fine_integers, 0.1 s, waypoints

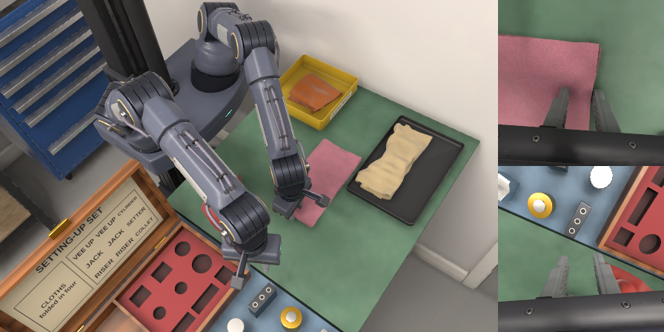R 608 -323 182, 0 0 -100, -86 -50 0, 31. L 544 -99 14, 0 9 -100, 4 -100 -9, 29. Camera 889 -547 1091, -41 38 -83, 78 62 -10
60837,-32264,18183,-27212,15669,48,3051,54442,-9894,1404,-30556,-581,50,2856

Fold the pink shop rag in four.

60858,-32253,18226,-27162,15835,-46,3051,54377,-9225,1114,-30086,-574,23,1910
